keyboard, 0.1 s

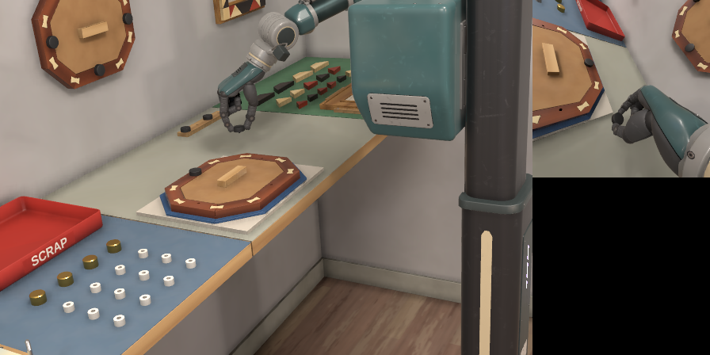R -108 501 1559, -3 100 -1, -97 -3 -22, 10, tips 15 30 124, 15 65 125, 7 45 63, -11 42 56, -22 42 51. Base. Camera 577, -4 38 93, 100 9 0

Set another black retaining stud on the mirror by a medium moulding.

> d11 f4 s22 q4 x10
